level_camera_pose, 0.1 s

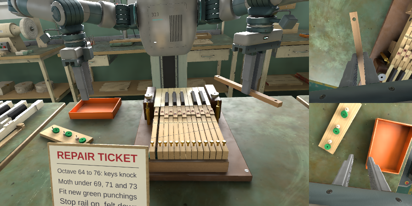R -252 266 626, 0 100 0, 7 0 100, 35. L 272 250 551, -1 100 0, -92 -1 -40, 15. Camera 372, -3 45 89, 100 7 0
R437567406500600500507500600035 L568563388499600500408499460015

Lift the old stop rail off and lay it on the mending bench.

L585570387500600500400500501000
